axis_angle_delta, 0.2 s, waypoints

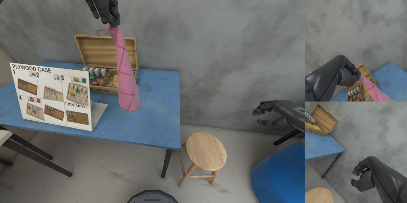R 383 -402 191, 42 8 -91, 89 15 42, 15, tips 15 32 125, 21 62 125, 4 62 125, -13 62 122, -27 64 109. L 476 97 480, 51 -8 -86, -85 13 -51, 0, tips 12 -42 124, 21 -49 125, 4 -49 125, -13 -47 122, -28 -49 110. Base. Head 0 42. Camera 113 -1 561, 69 0 -72, 0 -100 0

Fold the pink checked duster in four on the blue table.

right position: 0.0 0.0 0.0; rotation: 0.73 -0.61 0.30 0.1; gripper: 1.5; index: 0.0 0.0 0.0; middle: 0.0 0.0 0.0; ring: 0.0 0.0 0.0; little: 0.0 0.0 0.0
left position: 2.1 -3.9 1.0; rotation: 0.02 -0.08 1.00 5.8; thumb: 0.5 -1.7 -0.7; index: -0.2 1.2 -0.5; middle: 0.0 0.5 -0.3; ring: 0.0 -0.1 0.0; little: 0.0 0.0 0.0
base: 0.0 0.0 0.0
